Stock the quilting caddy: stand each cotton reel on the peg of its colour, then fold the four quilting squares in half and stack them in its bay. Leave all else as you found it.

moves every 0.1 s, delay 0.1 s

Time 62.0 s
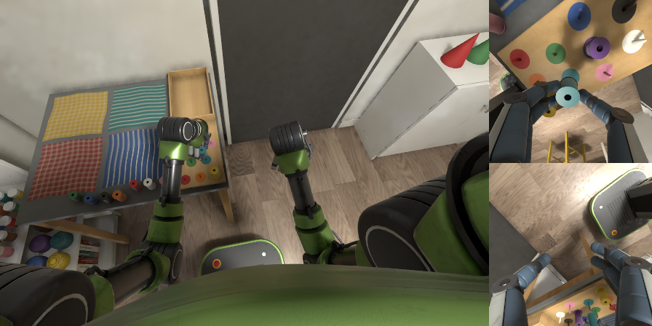C564 R529669341500600500467500405060t500461645i512538646m488538646e552655255 L458680353500600500542500591023t500518645i512478646m488480646e443653256

hold
hold
hold
hold
hold
L499500499
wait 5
L501501500
L502502501
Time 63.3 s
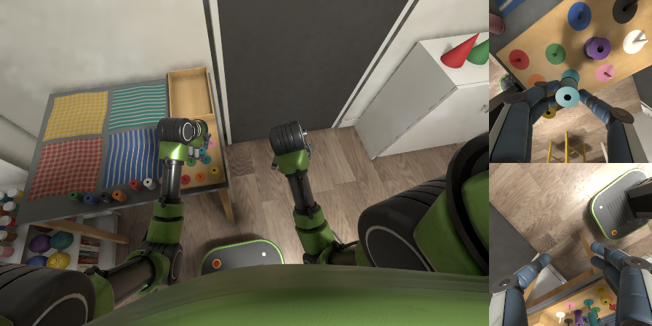C564 R529669341500600500467500405060t500461645i512538646m488538646e552655255 L458680353500600500542500591023t500518645i512478646m488480646e443653256

L503504501
L502505501
L501506500
L500506500
L500507499
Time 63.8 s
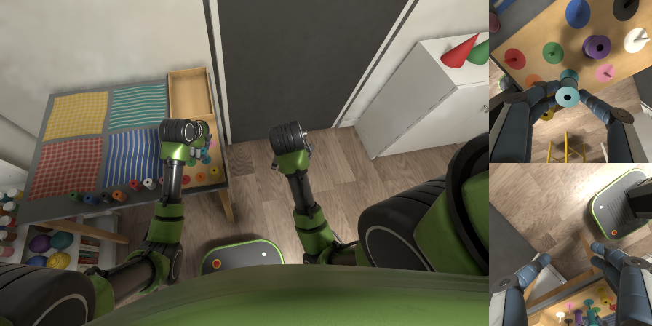C564 R529669341500600500467500405060t500461645i512538646m488538646e552655255 L459682354500600500542500591023t500518645i512478646m488480646e444653256

L500507499
L500507499
L500507499
L500507499
L500507499
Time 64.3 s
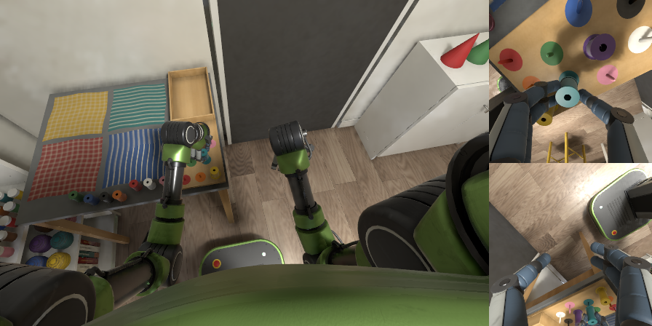C564 R529669341500600500467500405060t500461645i512538646m488538646e552655255 L459685354500600500542500591023t500518645i512478646m488480646e443654255

L500507499i500512496
L500507499
L500507499
L500507499
L500507499
